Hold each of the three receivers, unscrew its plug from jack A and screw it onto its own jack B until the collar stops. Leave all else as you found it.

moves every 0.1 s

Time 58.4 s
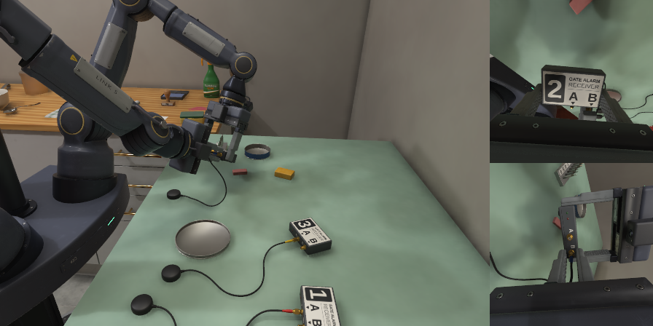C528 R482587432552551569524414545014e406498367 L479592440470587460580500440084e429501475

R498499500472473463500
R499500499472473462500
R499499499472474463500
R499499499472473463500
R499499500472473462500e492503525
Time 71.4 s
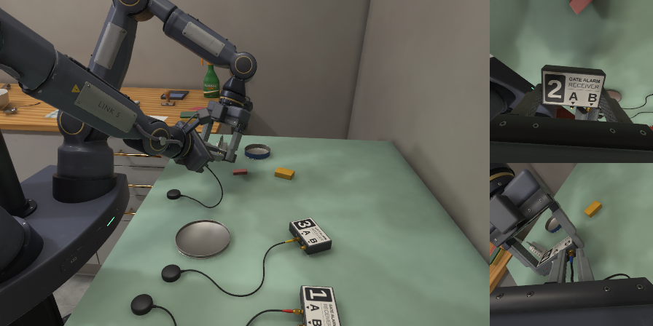C528 R482587432551551569558539429014e418504345 L479592440470587460580500440084e429501475

R499499499473474463500
R498499500472473463500
R499499499472474464500
R499499500471473463500
R499500500471473462500
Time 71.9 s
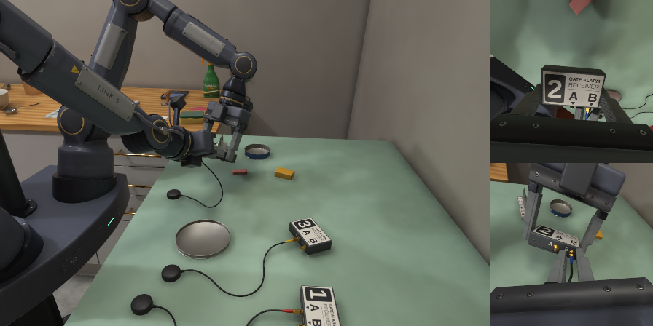C528 R482587433552550569584456469014e413501355 L479592440470587460580500440084e429501475

R499500499472473463500
R499499499471473463500
R499499499472473463500
R499499500472473462500
R499499499471473462500
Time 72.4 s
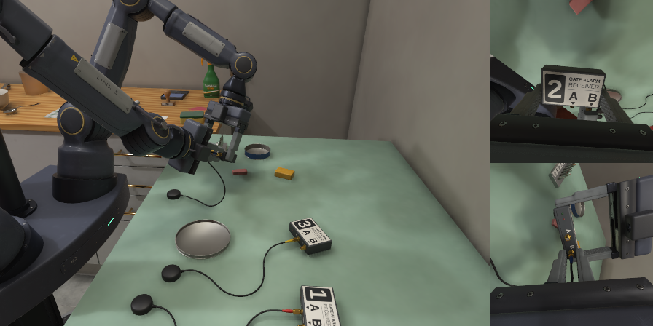C528 R482587432552550569532414539014e407498366 L479592440470587460580500440084e429501475

R499499500471473463500
R499500500472473463500e491500525
R499500499472473462500
R498499499472473462500
R499499499472473462500
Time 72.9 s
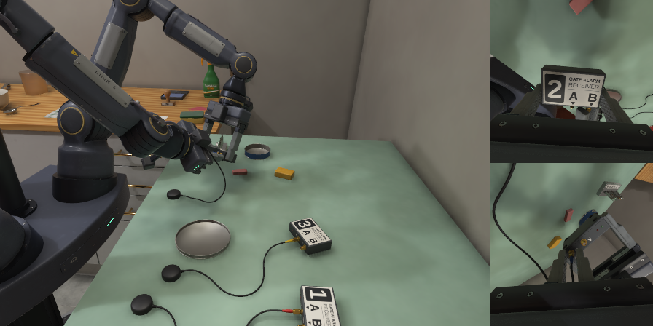C528 R482587432552550569457445572014e402498378 L479592440470587460580500440084e429501475

R499499500471473463500
R499499500473475465500
R499499500483484478500
R499499499494494491500
R499499499
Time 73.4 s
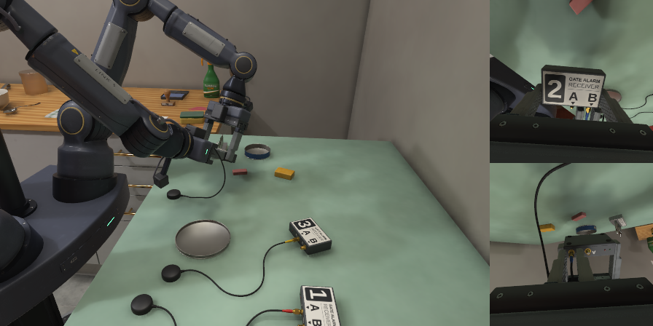C528 R482587432552550569420501560014e399500385 L479592440470587460580500440084e429501475

hold
hold
R498499499500500501485
hold
R499499499
hold
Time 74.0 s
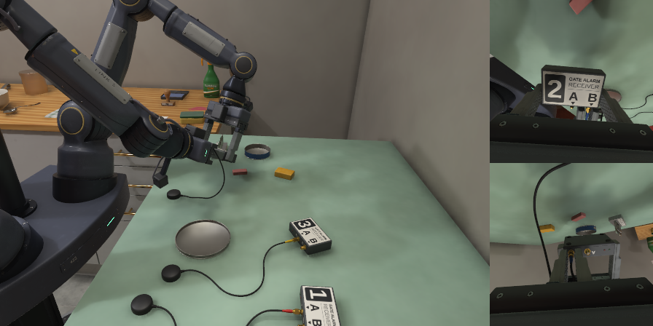C528 R482587432552550569420500560008e399500385 L479592440470587460580500440084e429501475

hold
hold
R499499500505505506500
R499499500516515520500e504499491
R499499499525523531500
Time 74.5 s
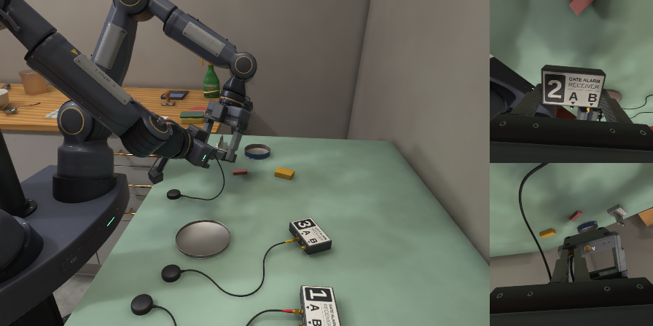C528 R482587433552550569432475569007e400499383 L479592440470587460580500440084e429501475

R499499499528526535500
R499499499527526536500
R499500499528526537500
R499500499528527537500
R499500499527527536500e508500484
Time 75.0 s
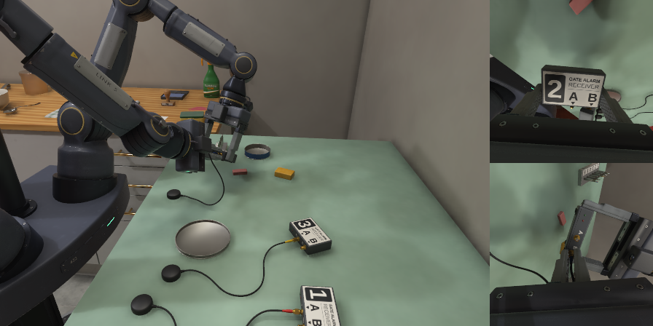C528 R482587432552550569497420560007e405498371 L479592440470587460580500440084e429501475

R499499499528527536500
R499500500528527536500
R499500499528526536500
R499500499528526536500
R499500499528527537500
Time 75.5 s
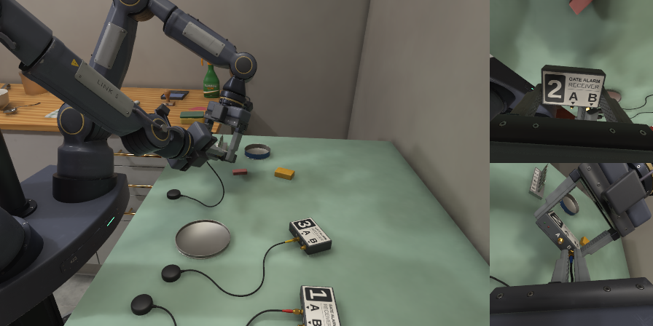C528 R482587432552550569574433493007e410499361 L479592440470587460580500440084e429501475

R499500500527526536500
R499500500527526536500
R499500500528527536500
R499500499528526536500
R498500500528526536500
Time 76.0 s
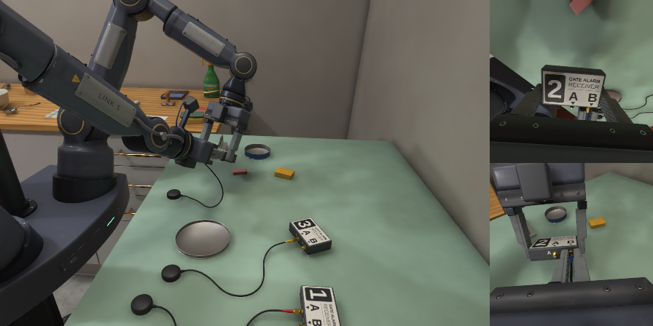C528 R482587432552550569577508437007e415502350 L479592440470587460580500440084e429501475

R499500500528526536500
R498499500528527536500
R499499500527526535500
R499499500528526536500
R499500500528525535500
